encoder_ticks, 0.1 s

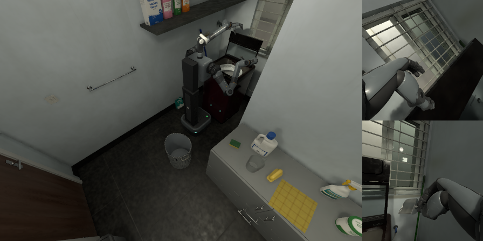R joints -4 46 18 135 18 -63 67, 547 -414 333, 71 16 -69, 62 -60 51, 0, tips 17 37 123, 23 46 121, 6 57 124, -14 42 56. L joints 87 32 -38 62 59 -52 13, 802 17 501, 48 -29 -83, -71 43 -56, 78, tips 17 1 124, 28 -93 125, 6 -94 125, -17 -94 121. Torso joints 693. Base. Camera -1087 -1054 1301, 36 49 -79, 75 -66 -8
1998,2566,2254,3583,2252,1334,2810,0,17,37,123,23,46,121,6,57,124,-14,42,56,3039,2409,1621,2757,2720,1461,2195,78,17,1,124,28,-93,125,6,-94,125,-17,-94,121,693,0,0,2048

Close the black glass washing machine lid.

1997,2566,2255,3583,2252,1335,2810,0,24,78,99,23,33,113,6,29,104,-14,42,56,3051,2398,1616,2727,2731,1457,2180,78,17,0,124,28,-94,125,6,-94,125,-17,-94,121,693,0,0,2048
